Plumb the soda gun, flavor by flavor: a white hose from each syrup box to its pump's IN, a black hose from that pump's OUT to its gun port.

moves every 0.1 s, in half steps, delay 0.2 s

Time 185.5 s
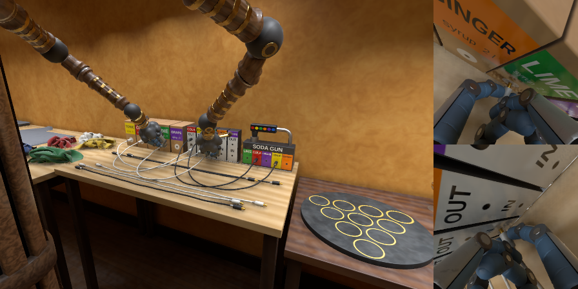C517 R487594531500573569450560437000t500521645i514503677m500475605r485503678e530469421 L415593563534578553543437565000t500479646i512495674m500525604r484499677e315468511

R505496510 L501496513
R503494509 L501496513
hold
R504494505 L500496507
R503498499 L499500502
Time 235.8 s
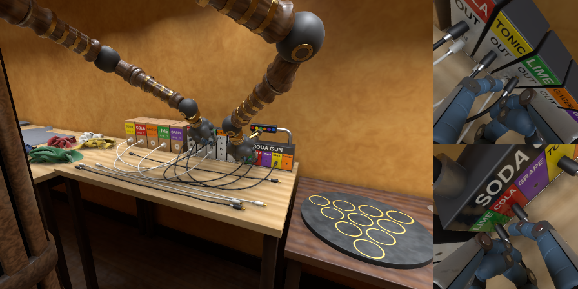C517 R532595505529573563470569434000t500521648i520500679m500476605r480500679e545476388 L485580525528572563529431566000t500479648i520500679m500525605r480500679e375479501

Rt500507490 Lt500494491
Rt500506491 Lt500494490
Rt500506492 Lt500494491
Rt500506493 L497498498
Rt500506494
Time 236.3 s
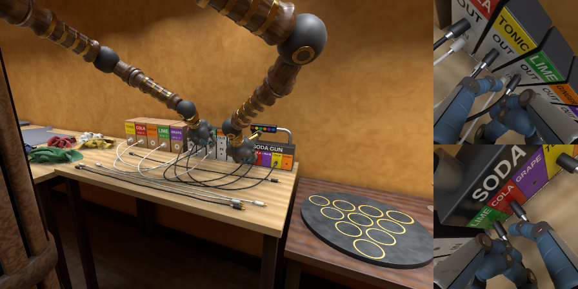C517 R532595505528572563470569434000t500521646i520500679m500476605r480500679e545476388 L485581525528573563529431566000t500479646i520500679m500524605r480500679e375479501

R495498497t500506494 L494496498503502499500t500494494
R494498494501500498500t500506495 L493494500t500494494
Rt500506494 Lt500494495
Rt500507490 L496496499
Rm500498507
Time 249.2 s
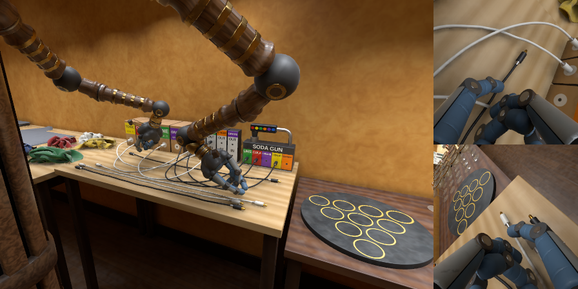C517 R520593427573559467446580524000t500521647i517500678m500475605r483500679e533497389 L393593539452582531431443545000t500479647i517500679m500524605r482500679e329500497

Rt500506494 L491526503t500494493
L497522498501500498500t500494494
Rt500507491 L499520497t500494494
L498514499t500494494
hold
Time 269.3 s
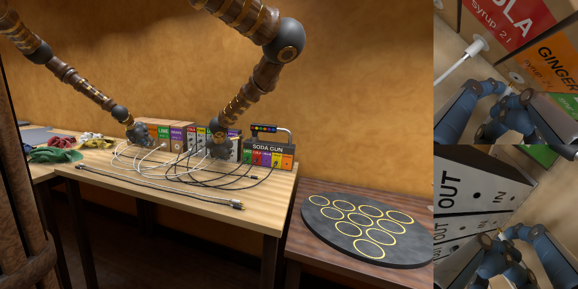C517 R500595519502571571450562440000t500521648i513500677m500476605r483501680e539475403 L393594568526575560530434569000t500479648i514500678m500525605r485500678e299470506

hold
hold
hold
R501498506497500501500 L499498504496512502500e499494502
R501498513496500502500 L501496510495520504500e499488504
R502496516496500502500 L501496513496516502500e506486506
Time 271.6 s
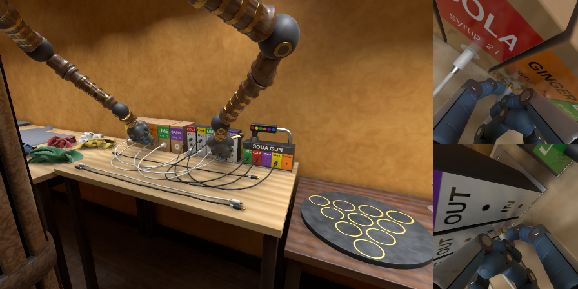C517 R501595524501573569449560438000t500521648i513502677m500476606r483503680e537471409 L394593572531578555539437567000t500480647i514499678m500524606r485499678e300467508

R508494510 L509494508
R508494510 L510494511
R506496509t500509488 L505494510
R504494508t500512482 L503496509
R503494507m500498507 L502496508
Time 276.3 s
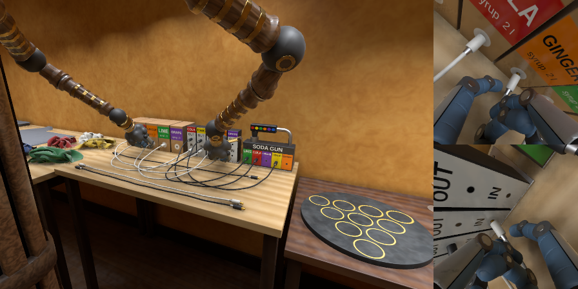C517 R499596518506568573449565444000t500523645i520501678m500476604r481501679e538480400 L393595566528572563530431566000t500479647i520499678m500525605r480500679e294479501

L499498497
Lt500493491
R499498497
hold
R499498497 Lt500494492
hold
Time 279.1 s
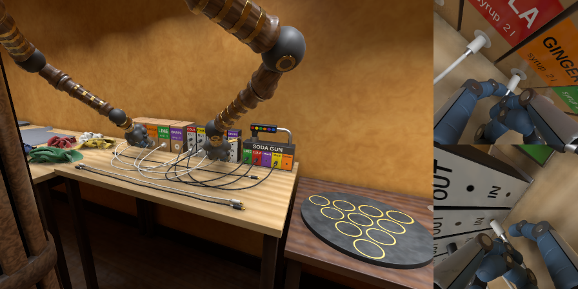C517 R499596518506568573449565444000t500523645i520501678m500476603r481500679e538480399 L392595566528572564530430565000t500479647i511500675m500525605r488500675e294479501

hold
Ri491499499r509500499
Ri481499489r519500489
Ri481500489r519500489
Ri482500488r519500488
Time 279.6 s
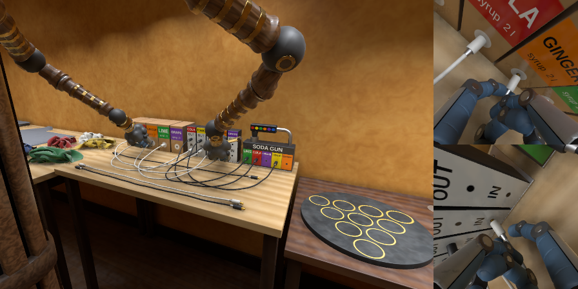C517 R499596518506568573449565444000t500523644i513500677m500476603r487500678e538480399 L392595566528572564530430565000t500479647i511500675m500524606r488500675e293479501

Ri482501488r519500488
Ri482501487
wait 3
R501494503 L502494504
R503490509 L505492510
R506490516 L508492517
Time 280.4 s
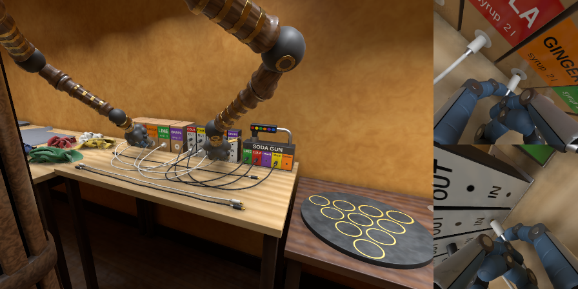C517 R499596518506568573449565444000t500523644i511499675m500476603r488500677e538480400 L392595566528572564530430565000t500479647i511500675m500525606r488500675e294479501

R512490522 L508490524
R517492525 L510490528
R519492526 L509492530
R520492525 L509494527
R519494522 L508494524
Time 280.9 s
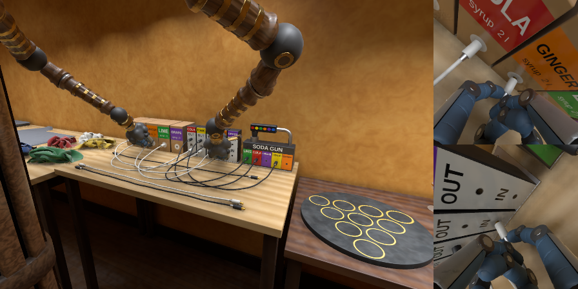C517 R499594521505569573449564443000t500523644i511507674m500477603r489507676e538478403 L394594569528572563530431566000t500479646i511492674m500524606r489492674e296477503

R519496522 L508494524t500494494
R518496524 L507494526t500494495
R515494524
L504494527
R511492519
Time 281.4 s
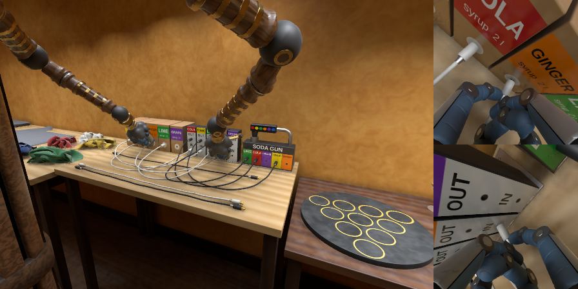C517 R500594522505569572448564443000t500523644i512510674m500477604r489511675e538477404 L394593570528573563530431566000t500479648i511489673m500524606r489489674e297476504

R511490519 L504494519
L504492519
R513492516 L505492518
R507496507 L502498508
R501502496 L498504496
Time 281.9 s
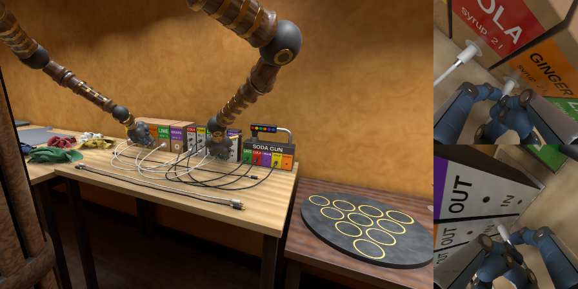C517 R500593522505569572448564443000t500523645i512511674m500476603r489512675e538476404 L395593571528573563530431566000t500479648i511489673m500524606r489489674e297476504

R494506487 L494508487
R493508481 L492508480
R495504485 L494504484i482504488r518504489
Lt500493490i481500487r518500488
Rr518500489 Lt500493490i481498487r518498488
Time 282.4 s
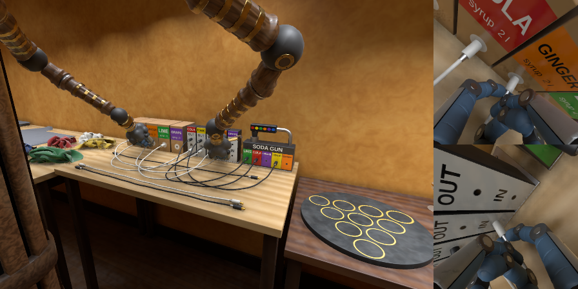C517 R499595520506568573449565444000t500523645i512500674m500476603r489501676e538479401 L393595568528572563530431566000t500480649i512499674m500524606r489499675e295478502

Ri481501487
hold
Rr518500488
Lt500494493i494499495r505499495
Lt500494494i509500500r491500501
hold
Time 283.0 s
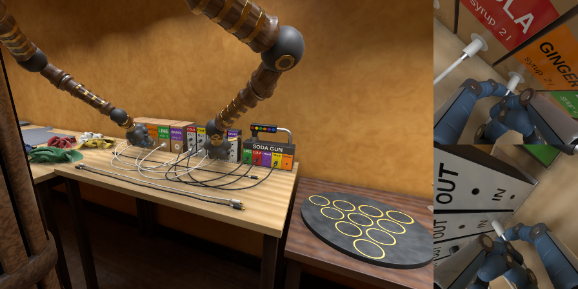C517 R499595520506568573449565444000t500523644i512500675m500477603r489500676e538479401 L393595568528572564530430565000t500479647i512499674m500525605r489499675e294478501

Li509499500r491500500
R497498493 Lt500493490i506500502r495500501
Li499500503r500500502
Li494501501r505501501
Li493501501r505501501
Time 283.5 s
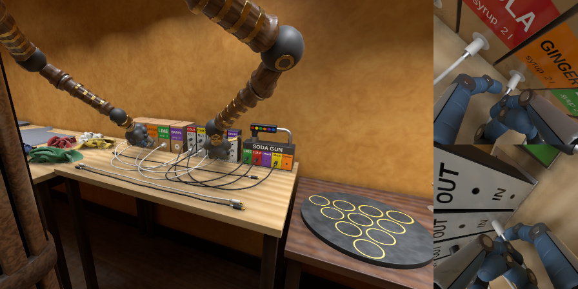C517 R499595520506568573449565444000t500523644i512499675m500477603r489500676e538480401 L393595567528572564530430565000t500479647i521499675m500524606r479499676e294478501

Lt500494493i497501502r502501502
Li501500503
Lt500494494
Lt500494495
Lt500494494
Ri494501495r505500496 Lt500493491
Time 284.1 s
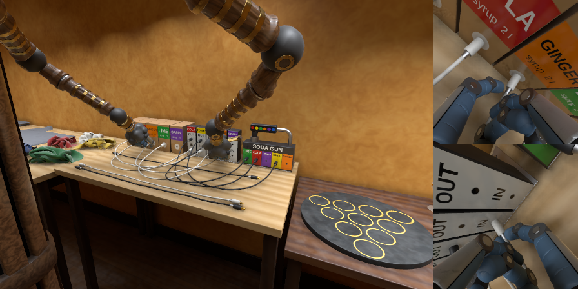C517 R499595520506568573449565444000t500523644i512499675m500476603r489499676e538480401 L393595567528572564530430565000t500479648i518500679m500524606r482500679e294478501

Ri509500501r491500501
Lt500494491
Ri509499500r491500500 Lt500494492
Ri505500501r494500501 Lt500494493
Ri500500502r500500501
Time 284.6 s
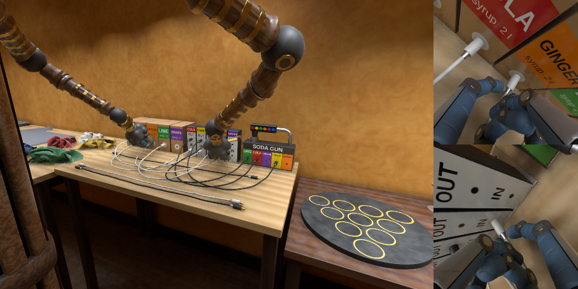C517 R499595519506568573449565444000t500523645i519499675m500476603r481499677e538480400 L393595567528572564530430565000t500479647i518500679m500524605r482500679e294478501

Ri495501501r503500502 Lt500494494
Ri494501501 Lt500494495
Ri497501502m500498507 Lt500494494
Lt500494491
hold
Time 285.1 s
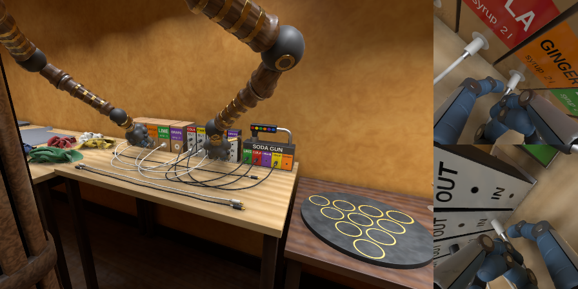C517 R499595519506568573449565444000t500523644i517500677m500477603r482499678e538480400 L393595567528572564530430565000t500479648i518500679m500524606r482500679e294478501

Lt500494491
hold
R499496497 L499498497t500494493
R497480491 L495480490t500494494
R492458480 L491454477t500494494
R488436468 L485432464t500494494
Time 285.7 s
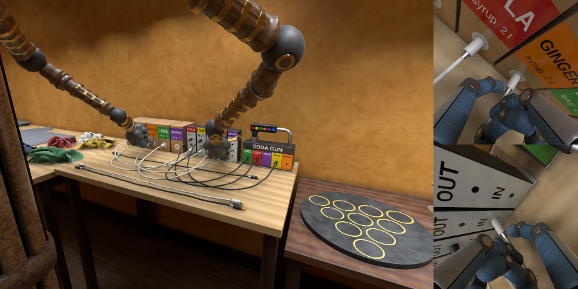C517 R499594519506568573449565444000t500523644i517500679m500477603r482499678e539478400 L393593567528572564530430565000t500479647i518500679m500525605r482500679e293477501

R482426457 L479422452
R482422450 L475416448
R487422446 L474416445t500493491
R496440452497512498500 L475436455496486499500t500493490
R507462459494526494500 L476464470490470501500
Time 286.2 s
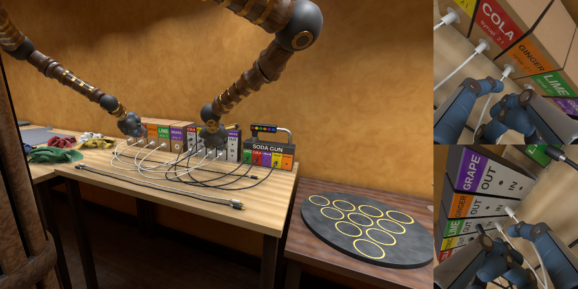C517 R495574507506568573449565444000t500524645i517500679m500476603r482499678e547464393 L387573555528572564530430565000t500479648i518500679m500524606r482500679e281463501

R513482470494536491500 L480484482487460501500t500494492e517518504
R515492477492542490500 L483492489487454501500
R517498478490546489500 L483498489487452501500t500494493
R523500477490546489500 L481500490487450501500t500494494
R525502476490546489500 L479502491489450502500t500494495
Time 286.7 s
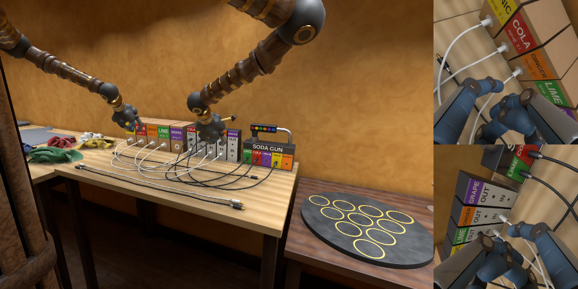C517 R499569499533571562437566458000t500523644i517500679m500477603r482499678e545466397 L380567550506578562503438578000t500479647i518500679m500525605r482500679e283466501

R525504476492548487500 L481504492491450503500t500494494
R527506477492548487500 L483508493497450505500t500493490
R529510478489548488500 L484512495503450507500
R528510480489548488500 L486514496507450507500
R524512482490546489500 L484516495507450507500t500494492
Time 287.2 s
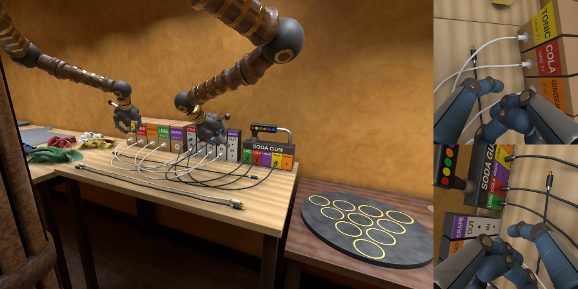C517 R508571492561571535431570481000t500523644i517500679m500477603r482499678e537477406 L374569548477581553469442575000t500479647i518500679m500524606r482500679e292477501

R524514482492546487500 L486516496508450505500t500494493
R525518483492548487500 L486518496510450507500
R524522485490546489500 L488518497509450508500t500494494
R523526484492544490500 L489520498509450508500t500494494
R529540478494540491500e454536527 L488538497510460511500
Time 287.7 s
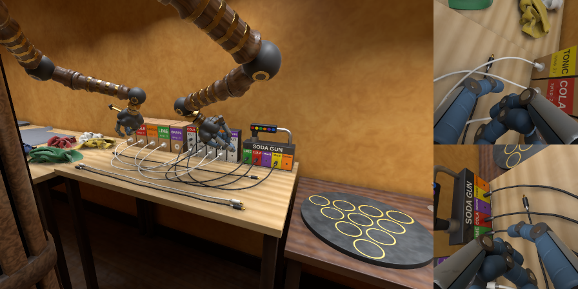C517 R515575486576565499435576504000t500524644i517500679m500476602r482499678e525488414 L369574547450576542442435549000t500479648i518500679m500525605r482500679e306490500

R534556474496534492500 L483562493511474517500t500493491
R531566478499530494500 L483576493512482522500t500493490
R524570482501526496500 L486580493513486523500
R515548488501518496500 L492554495509492515500t500494492
L497520498t500494493
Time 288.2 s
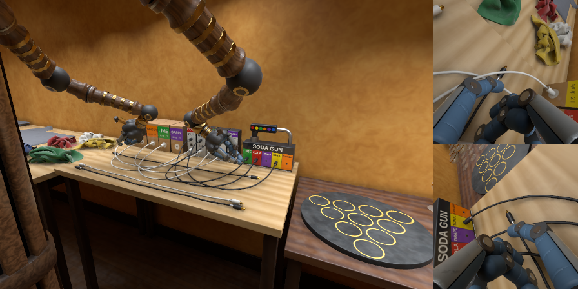C517 R523590480575560472444580521000t500524644i517500679m500477603r482499678e514499418 L364590546429562533444422526000t500479647i518500679m500524606r482500679e324502496

R499498497 L498500499
Lt500494494
Lt500494494
Rm500499508
Lt500493491
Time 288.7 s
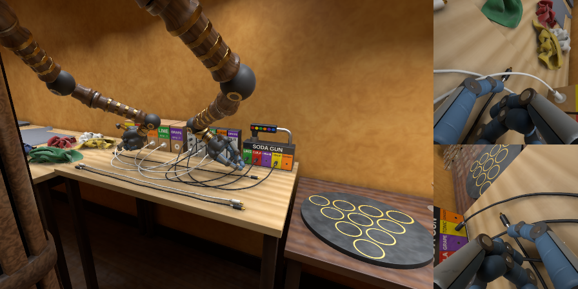C517 R524593479575559470445581522000t500523645i517500679m500476602r482499678e512501418 L364593546427560533445420524000t500480648i518500679m500524606r482500679e326503495

R502500501 Lt500493490
L501498498
R499498497 Lt500494492
hold
Lt500494493
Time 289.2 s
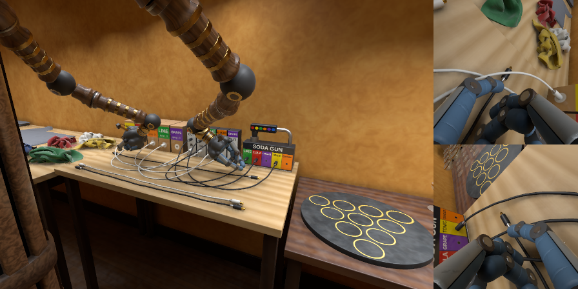C517 R524593480575559470445581522000t500524644i517500679m500477602r482499678e512501419 L364593546427560533445420524000t500479647i518500679m500524605r482500679e327503495

R508496496501500503500 L483496503499500497500t500494494e491490506
R529488485505500510500 L447486518495502490500
R546482477506500516500 L417480532492504483500
R551482474507500519500 L409480533492504483500t500493491
R547488476506500516500 L415488531494502487500t500493490
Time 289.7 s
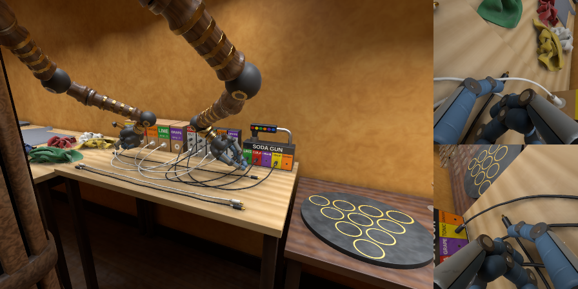C517 R530591478571565472440576524000t500524643i517500679m500477603r482499678e519498412 L355591550432566532440425528000t500479648i518500679m500524606r482500679e314499496

R543496482e530484472 L432502527497502493500t500494491
R535504487501500503500 L450514522t500494492
R529510488m500499507 L469528515t500494493
R524516489 L483536508
R514520490 L497538498t500494494
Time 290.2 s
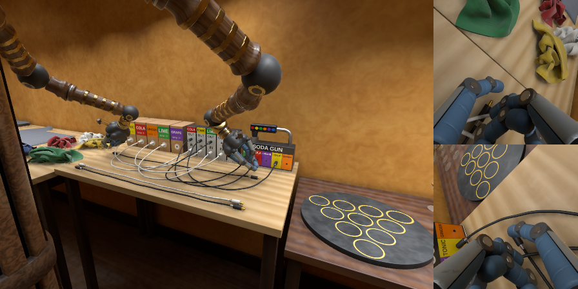C517 R540591473565571473434571526000t500524644i517500679m500476602r482499678e527495404 L338594557436571531437429531000t500479647i518500679m500525605r482500679e300497493

R506522494 L507528493t500494494e525510502
R501522496 L519512489
R499522497 L526502486t500493491
R497522501 L528500483t500492487
R494518501 L528500483t500490485
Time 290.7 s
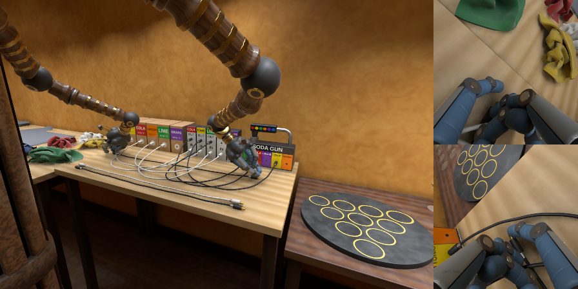C517 R542598472565571473434571526000t500524644i517500679m500477602r482499678e525498403 L341600556436570531437429531000t500479648i518500679m500524606r482501679e304499493

R489510502 L526500486t500490484
R484504502 L523500487t500492489
R483502503 L523500487t500494493
R486500503 L520502487t500494495
L510500492t500494496m500501508
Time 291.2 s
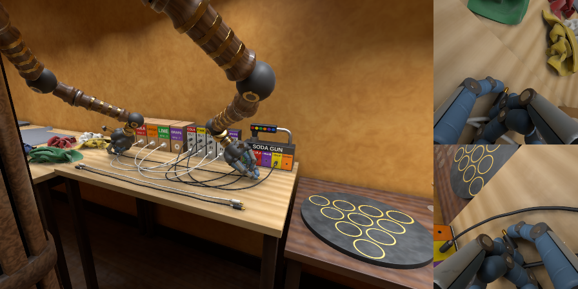C517 R539601473565571473434571526000t500524644i517500679m500477602r482499678e523500405 L348600552436570531437429531000t500479646i518500679m500525605r482501679e308501493

Lt500494494
Lt500493491
hold
hold
Lt500494492
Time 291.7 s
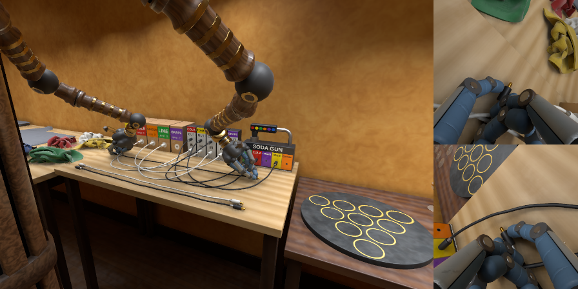C517 R538601474565571473434571526000t500524644i517500679m500477602r482499678e522500406 L349601552436570531437429531000t500479647i518500679m500524605r482501679e309502493

hold
Lt500494493
Lt500494494
L499498497
hold
Lt500493490
hold
R498502499499500497500 L502502497502498504500
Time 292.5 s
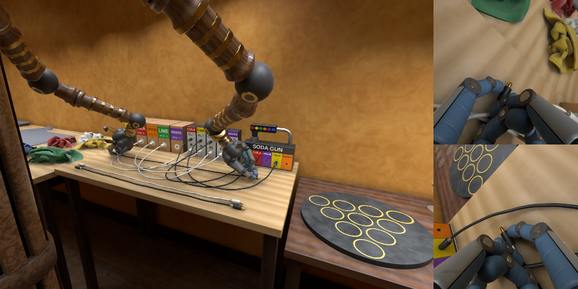C517 R538601474565571473434571526000t500524644i517500679m500477602r482499678e522500406 L349601552436570531437429531000t500479648i518500679m500524606r482501679e309502493

R496508499497498491500 L502508497505498510500t500494492
R496512499494498484500 L503512495506498516500
R496512499493498481500 L502514497508500517500t500494493r501498500
R496508499494500484500r500501501 L502512497507500514500t500494494r501497501
Lm500501508
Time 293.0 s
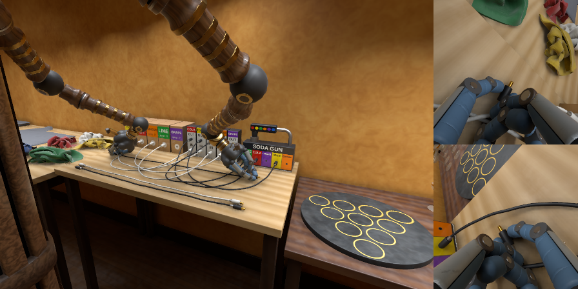C517 R538602474572563472441578523000t500524643i517500679m500476601r482499678e517502411 L349602552429562533443422526000t500479646i518500679m500525605r482501679e317504493

Lr501499500
Lt500493491r501501499
Rr502500499 Lr500501499
Rr503501498 Li481500489r519501489
Rr504501497 Lr519501488
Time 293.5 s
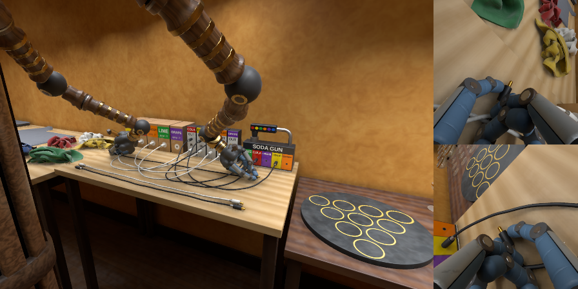C517 R538602474574560471444580522000t500524643i517500679m500477602r482500680e516503412 L349602552428560534445420525000t500480646i518500679m500525606r483500679e319504493

Rr504501497 Li481500488r519501488
Rr503501498 Lt500493494i481501488r519501488
Rr502501500
Rr500502501 Lt500493495
Ri499499500r499502502 Lt500493495
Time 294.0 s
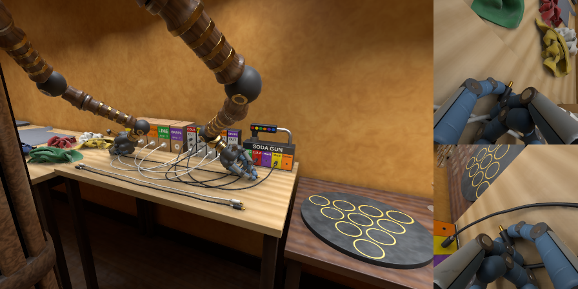C517 R538602474574561471444579522000t500524643i518500679m500476601r484500678e516502412 L349602552428561534445420525000t500480645i515500677m500526605r485501678e318504493

Rr498501502
Rr498500502
hold
Ri500501500r500499499
Rr502499498
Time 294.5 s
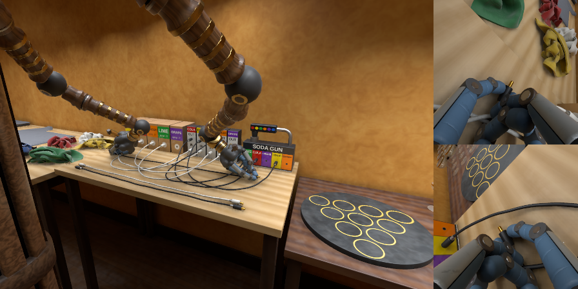C517 R538602474574561471444580522000t500524643i517499679m500476602r481501681e516502412 L349602552428561534445420525000t500480646i515501677m500525606r485501678e318504493

Rr502499497
Ri489500497r510500497
Ri481500488r509500499
Ri481500488r519501488
Ri483500489r520500487
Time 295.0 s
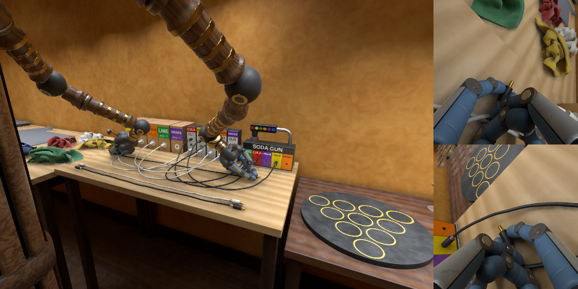C517 R538602474574561471444580522000t500523643i514500679m500476602r483500680e516502412 L350602551428561534445420525000t500480646i515501677m500525606r485501678e318504493

Ri485502491r521499485
Ri485502492
Rm500499508
hold
hold
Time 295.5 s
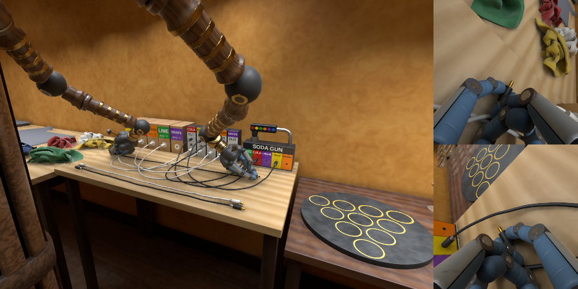C517 R538602474574561471444580522000t500524643i514501678m500476601r485499678e516502412 L349602551428561534445420525000t500480646i515501677m500525606r485501678e318504493

hold
hold
R494494498 L502496497
R491480499 L504482493
R488464492499500497500 L500470488
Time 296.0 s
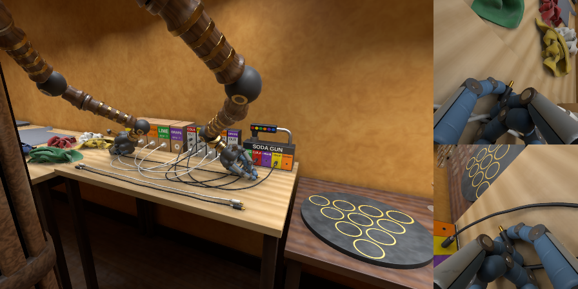C517 R538602474574561471443579522000t500524643i515502679m500476602r486498677e516502412 L350601551428561534445421525000t500480647i515501677m500525606r485501678e318504493

R484452480e522480493 L494458480
R475448462500502500500 L481456459500500500500
R463450447500504500500 L468460439498500496500e442486493
R449456436501508503500 L456468421497500493500
R442462428502512504500e523486479 L448474411496500492500
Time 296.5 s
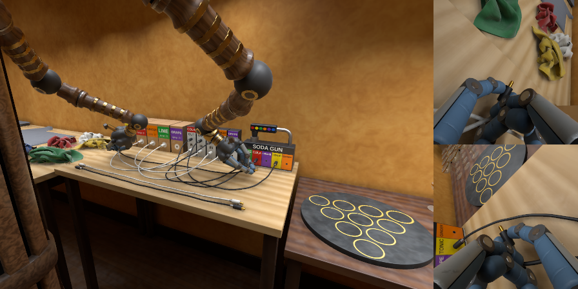C517 R532590467574561471444580523000t500524643i515502679m500477602r486498677e523499406 L347592543429562534444421526000t500479648i515501677m500525606r485501678e307501493

R438464426499512504500e528460504 L445478404494500491500
R438464426499512504500e530442520 L444478406494500491500
R439466424499512504500e526442522 L444478406494500491500
R441466423499510504500e521450516 L446476407496500492500
R442470421500508507500e516462508 L448474408496500495500
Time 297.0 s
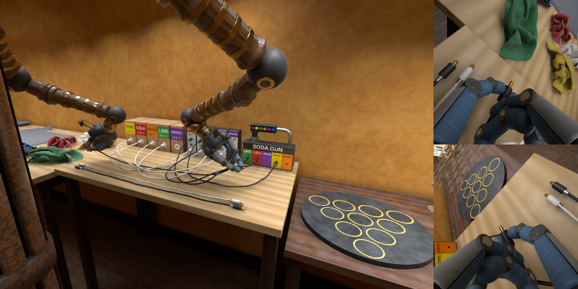C517 R515580448569564466443577529000t500524644i515503679m500476601r486498677e532488404 L333586518436569533438428530000t500480648i515500677m500524606r485501678e282498482

R442472424500506507500e514466507 L451472411495502497500
R446468429500502507500e512452522 L458464418497504498500
R452460442501496506500e508430543 L470454433497508498500
R475448479501486506500e503402562 L499436476495514497500
R500438514498478506500e498380568 L528418519494520494500
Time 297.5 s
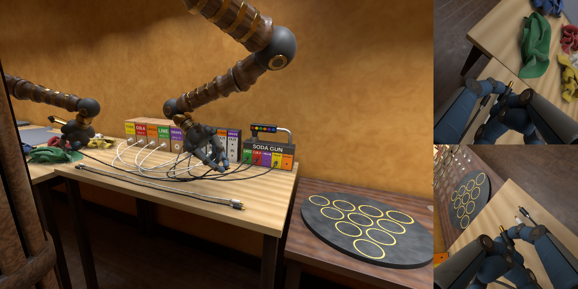C517 R500571429566568468439573531000t500524644i515503679m500476602r486498677e536475409 L322576496441573534436432535000t500479648i515500677m500525606r485501678e265492473

R513434535498474506500e498376558 L545410541494524494500e509428559
R515438536499474504500e500400533 L546416540494522494500e522402579
R510460521501482503500 L531446522497514498500e521428559
Le511472524
R501498496
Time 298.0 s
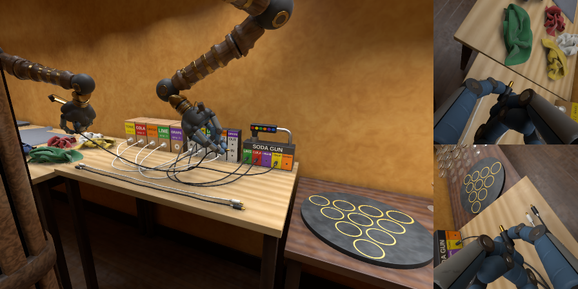C517 R502556436569571483431571517000t500524643i515503679m500477602r486498677e536448421 L331556504452578541441437550000t500480648i515501677m500524606r485501678e266473486

hold
hold
hold
L500500500
hold
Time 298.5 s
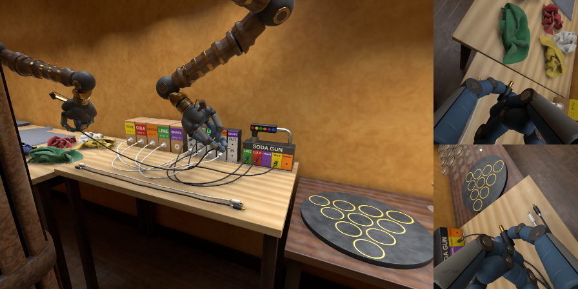C517 R502556436569571483431571517000t500524643i515503679m500477602r486498677e536448421 L331556503452577541441437550000t500479648i515501677m500525606r485501678e266472487

L501500498
R499500497
hold
hold
hold
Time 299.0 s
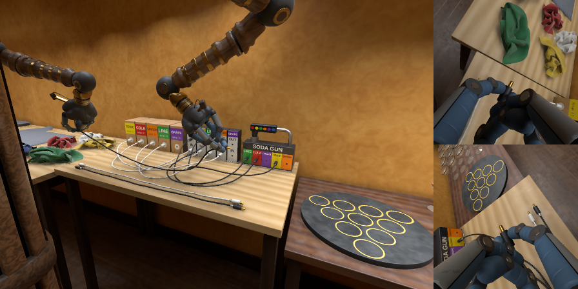C517 R502556436569571483431571517000t500524644i515503679m500476601r486498677e536448421 L331557504451577541441437550000t500479648i515501677m500524606r485501678e266472487

hold
hold
hold
hold
hold
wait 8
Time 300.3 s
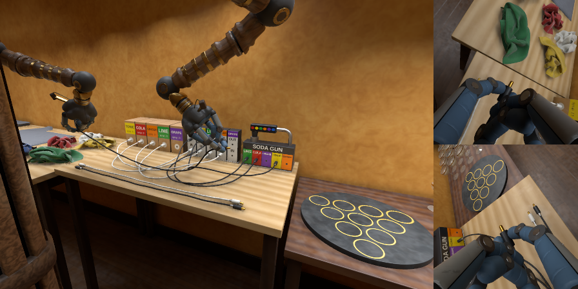C517 R502556436569571483431571517000t500524644i515503679m500476601r486498677e536448421 L331557504451577541441437550000t500479648i515501677m500525605r485501678e266472487

hold
hold
hold
hold
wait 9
R521498504499488502500 L551498495500512500500
